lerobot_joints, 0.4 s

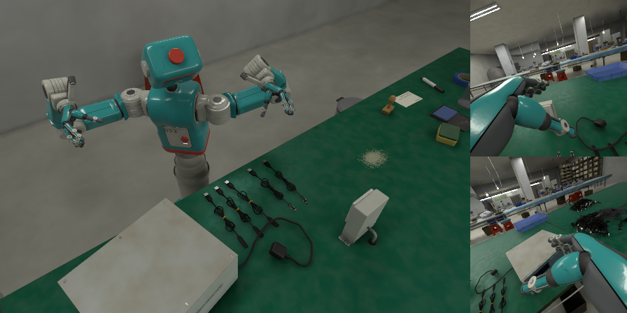R joints 97 48 -29 104 -93 75 -92, 389 -97 308, 12 92 -36, 99 -13 0, 63, tips 10 -8 81, 14 69 82, 3 70 83, -8 70 80, -19 69 68. L joints 92 120 -21 130 79 -78 87, 247 341 301, 79 2 -62, -35 -82 -46, 63, tips 10 8 81, 14 -69 82, 3 -70 83, -8 -70 80, -19 -69 68. Torso joints 165. Camera 895 327 760, -71 -10 -70, -14 99 0
{"right_j1.pos": 97.4, "right_j2.pos": 47.9, "right_j3.pos": -28.9, "right_j4.pos": 103.8, "right_j5.pos": -93.0, "right_j6.pos": 75.3, "right_j7.pos": -92.1, "right_grip.pos": 100, "right_thumb_x.pos": 9.8, "right_thumb_y.pos": -7.6, "right_thumb_z.pos": 81.3, "right_index_x.pos": 13.9, "right_index_y.pos": 69.4, "right_index_z.pos": 82.1, "right_middle_x.pos": 2.6, "right_middle_y.pos": 69.8, "right_middle_z.pos": 82.7, "right_ring_x.pos": -8.3, "right_ring_y.pos": 70.1, "right_ring_z.pos": 80.3, "right_little_x.pos": -18.6, "right_little_y.pos": 68.6, "right_little_z.pos": 67.6, "left_j1.pos": 92.5, "left_j2.pos": 119.7, "left_j3.pos": -20.9, "left_j4.pos": 130.2, "left_j5.pos": 78.9, "left_j6.pos": -78.2, "left_j7.pos": 86.9, "left_grip.pos": 100, "left_thumb_x.pos": 9.9, "left_thumb_y.pos": 7.6, "left_thumb_z.pos": 81.3, "left_index_x.pos": 13.9, "left_index_y.pos": -69.4, "left_index_z.pos": 82.1, "left_middle_x.pos": 2.6, "left_middle_y.pos": -69.7, "left_middle_z.pos": 82.7, "left_ring_x.pos": -8.3, "left_ring_y.pos": -70.2, "left_ring_z.pos": 80.2, "left_little_x.pos": -18.6, "left_little_y.pos": -68.7, "left_little_z.pos": 67.6, "t1.pos": 165.2}

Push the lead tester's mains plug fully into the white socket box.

{"right_j1.pos": 97.3, "right_j2.pos": 48.0, "right_j3.pos": -28.8, "right_j4.pos": 103.9, "right_j5.pos": -92.9, "right_j6.pos": 75.3, "right_j7.pos": -92.1, "right_grip.pos": 100, "right_thumb_x.pos": 9.8, "right_thumb_y.pos": -7.6, "right_thumb_z.pos": 81.3, "right_index_x.pos": 13.9, "right_index_y.pos": 69.4, "right_index_z.pos": 82.1, "right_middle_x.pos": 2.6, "right_middle_y.pos": 69.8, "right_middle_z.pos": 82.7, "right_ring_x.pos": -8.3, "right_ring_y.pos": 70.0, "right_ring_z.pos": 80.3, "right_little_x.pos": -18.6, "right_little_y.pos": 68.6, "right_little_z.pos": 67.6, "left_j1.pos": 83.3, "left_j2.pos": 109.7, "left_j3.pos": -25.9, "left_j4.pos": 122.6, "left_j5.pos": 70.5, "left_j6.pos": -68.2, "left_j7.pos": 71.2, "left_grip.pos": 100, "left_thumb_x.pos": 9.9, "left_thumb_y.pos": 7.6, "left_thumb_z.pos": 81.3, "left_index_x.pos": 13.9, "left_index_y.pos": -69.4, "left_index_z.pos": 82.1, "left_middle_x.pos": 2.6, "left_middle_y.pos": -69.7, "left_middle_z.pos": 82.7, "left_ring_x.pos": -8.3, "left_ring_y.pos": -70.2, "left_ring_z.pos": 80.2, "left_little_x.pos": -18.6, "left_little_y.pos": -68.6, "left_little_z.pos": 67.6, "t1.pos": 165.2}
